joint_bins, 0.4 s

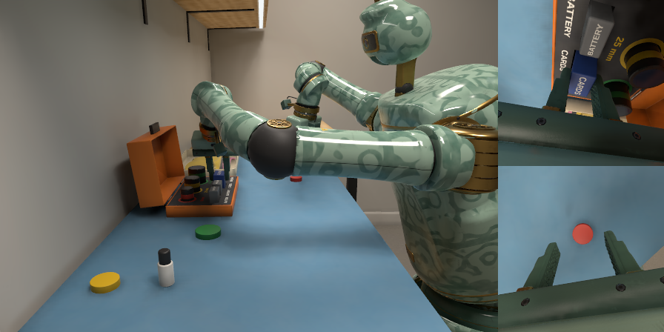R joints 149 45 -99 138 -108 110 -89, 438 -180 850, 17 -12 -98, -59 -81 -1, 60. L joints 119 13 -79 76 -111 98 -52, 638 -38 837, 3 -38 -92, 100 7 1, 27. Torso joints 69. Base. Camera 467 864 1087, 10 -96 -24, -99 -10 -3

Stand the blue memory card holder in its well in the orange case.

128 128 128 128 128 128 128 139 124 128 127 129 127 124 130 28 128 128 128 128
